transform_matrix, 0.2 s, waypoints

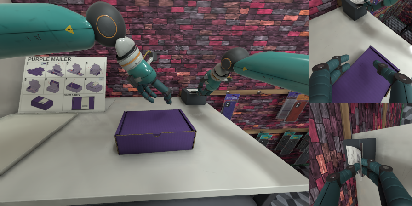R 750 -203 97, 76 9 -65, -64 -8 -76, 0, tips 0 -8 145, 12 6 146, -12 5 147. L 539 12 124, 41 -45 -80, -66 -75 9, 55, tips 0 39 146, 12 -34 147, -12 -32 147. Base. Camera 201 6 250, 92 6 -39, 7 -100 0
right matrix: 0.121 -0.643 0.756 0.750 -0.993 -0.079 0.091 -0.203 0.001 -0.762 -0.648 0.097; gripper: 0.000; thumb: 0.000 -0.008 0.145; index: 0.012 0.006 0.146; middle: -0.012 0.005 0.147
left matrix: 0.636 -0.657 0.405 0.539 -0.487 -0.749 -0.449 0.012 0.598 0.089 -0.796 0.124; gripper: 0.055; thumb: 0.000 0.039 0.146; index: 0.012 -0.034 0.147; middle: -0.012 -0.032 0.147
base: 0.000 0.000 0.000

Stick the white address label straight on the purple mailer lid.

right matrix: 0.125 -0.649 0.751 0.750 -0.992 -0.083 0.093 -0.203 0.002 -0.756 -0.654 0.112; thumb: 0.000 0.000 0.141; index: 0.012 0.001 0.144; middle: -0.012 -0.002 0.144
left matrix: 0.636 -0.657 0.405 0.538 -0.487 -0.749 -0.449 0.012 0.598 0.088 -0.797 0.123; gripper: 0.045; thumb: 0.000 0.034 0.146; index: 0.012 -0.028 0.147; middle: -0.012 -0.027 0.147
